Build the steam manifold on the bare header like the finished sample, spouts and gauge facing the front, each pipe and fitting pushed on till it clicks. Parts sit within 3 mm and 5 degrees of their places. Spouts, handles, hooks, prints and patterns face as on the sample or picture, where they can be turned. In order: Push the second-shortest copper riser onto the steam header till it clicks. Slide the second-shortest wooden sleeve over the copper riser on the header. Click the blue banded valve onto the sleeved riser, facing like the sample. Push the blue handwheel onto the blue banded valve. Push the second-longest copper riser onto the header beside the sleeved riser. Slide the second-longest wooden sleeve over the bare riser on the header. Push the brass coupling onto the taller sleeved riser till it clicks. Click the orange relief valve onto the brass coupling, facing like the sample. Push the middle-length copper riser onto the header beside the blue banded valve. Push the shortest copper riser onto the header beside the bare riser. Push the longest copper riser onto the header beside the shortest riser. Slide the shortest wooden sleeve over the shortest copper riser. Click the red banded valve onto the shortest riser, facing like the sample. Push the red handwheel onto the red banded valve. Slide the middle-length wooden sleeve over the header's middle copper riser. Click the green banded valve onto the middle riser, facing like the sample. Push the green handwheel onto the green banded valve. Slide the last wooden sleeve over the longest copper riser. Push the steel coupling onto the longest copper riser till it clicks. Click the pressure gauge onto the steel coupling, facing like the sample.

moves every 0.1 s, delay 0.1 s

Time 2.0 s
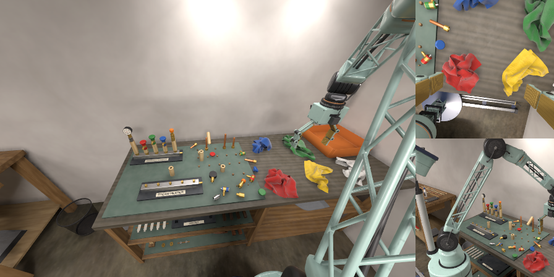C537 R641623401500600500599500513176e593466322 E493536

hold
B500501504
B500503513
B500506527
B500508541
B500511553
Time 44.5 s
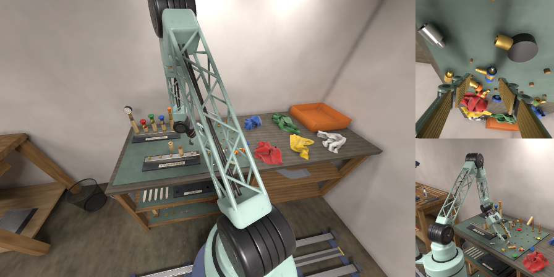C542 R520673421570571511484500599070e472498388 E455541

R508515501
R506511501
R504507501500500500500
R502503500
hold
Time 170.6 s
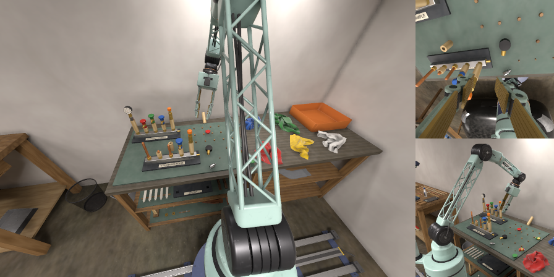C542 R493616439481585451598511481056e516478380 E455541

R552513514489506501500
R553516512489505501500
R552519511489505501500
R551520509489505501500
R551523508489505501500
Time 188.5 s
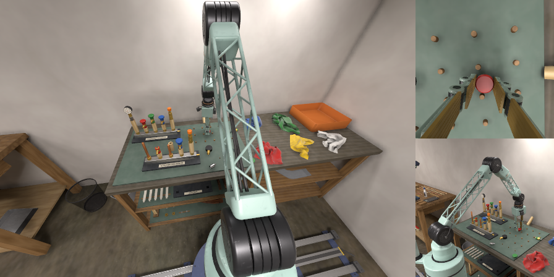C542 R498680481500600500509500600041e509505405 E455541

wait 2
R500495500
R500489500
R498479498
R495473495
R487467486500499500500
R479466478500498500500
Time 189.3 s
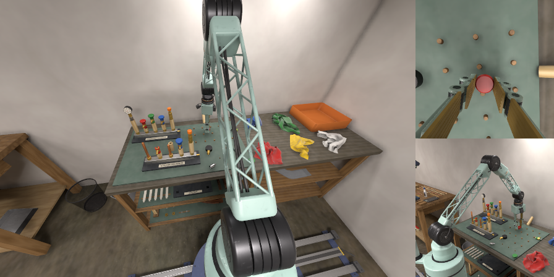C542 R498672480500600501509499600041e509500401 E455541

R471468471499497500500
R466472466498496500500
R463477464498495500500
R462478463498495500500
R462480462498495500500
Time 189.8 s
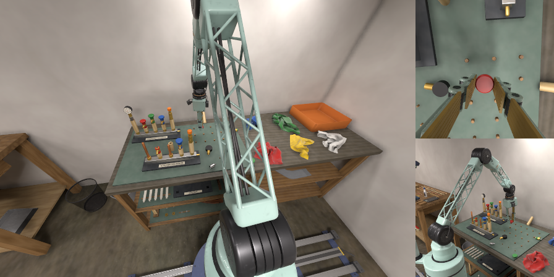C542 R483656465500600502503498600041e501485385 E455541

R462482462498495500500
R462483461498495501500
R462483461498495501500
R462483462498495501500
R461485462498495501500
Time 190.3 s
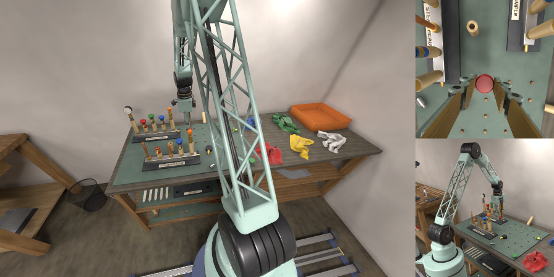C542 R463647445501600502494498600041e490474369 E455541

R461486461498495501500
R460486461498495501500
R460486460498496501500
R460487461498497501500
R462489461498498501500
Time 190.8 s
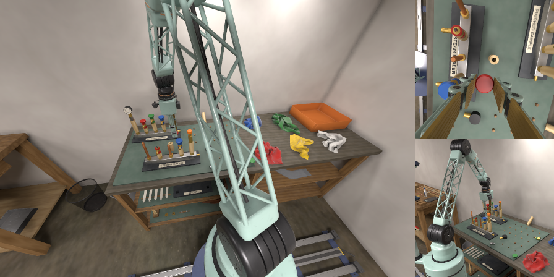C542 R442639424501600502486498599041e481466354 E455541

R464491463
R467494468
R471497472
R477503478
R483506483
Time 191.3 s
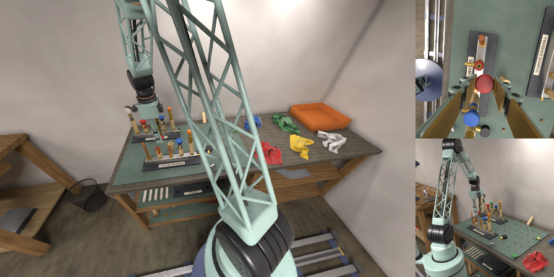C542 R425634406501600502484498599041e473463342 E455541

R490508491
R495508496
R499505499
hold
R500500500
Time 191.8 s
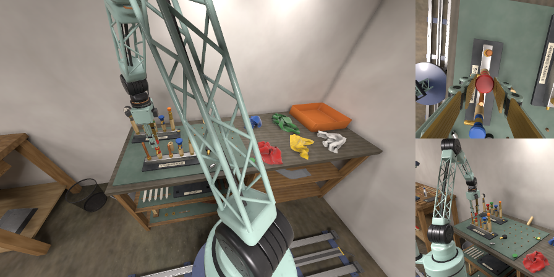C542 R420638401500600500484500599041e470464342 E455541

hold
hold
hold
R500503500
R500507500500500499500
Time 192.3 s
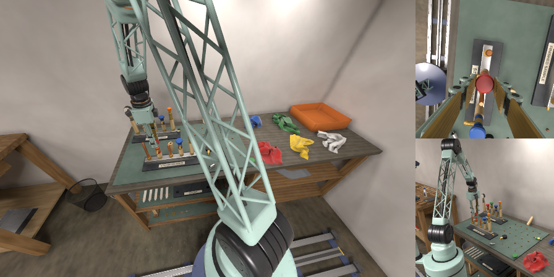C542 R420638401500600500484500599041e470464342 E455541

R500509500
R499509500
R500508500
R500508501
R500507500
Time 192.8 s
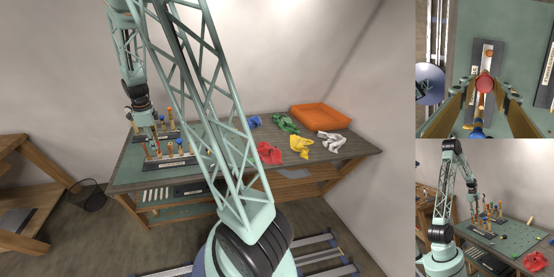C542 R419642401501600500484500599041e468466344 E455541

R500508500
R500509500
R500510500
R500513500
R500515500
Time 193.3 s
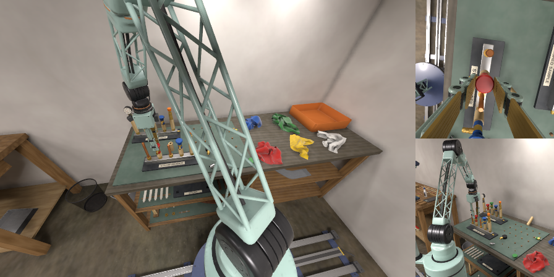C542 R419645402500600501484500599041e466467346 E455541

R500516500
hold
hold
R500508500
R500501500
R500499500
R500498500
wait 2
R500498500500500500511
